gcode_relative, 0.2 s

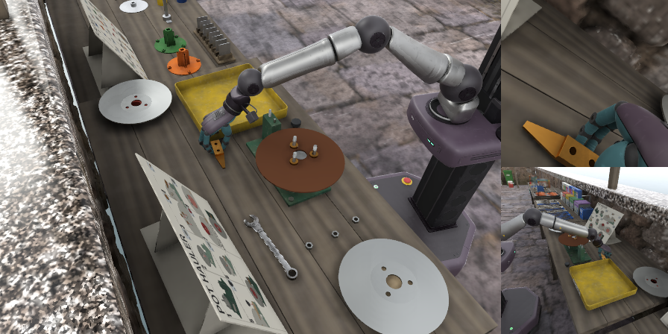R 810 -41 796, 0 0 -100, 100 8 0, 22, tips 15 28 124, 23 65 125, 6 65 124, -10 43 56, -22 42 51. Base. Camera 916 858 1674, -16 -66 -73, -98 22 1

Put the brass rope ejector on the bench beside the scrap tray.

G91 G1 X-0.2 Y-0.3 Z-1.1 A0.0 B0.0 C0.0 S7.0
M100 (thumb) -1.0 -8.0 4.5
M100 (index) 0.5 4.0 1.5
M100 (middle) 0.6 3.4 1.1
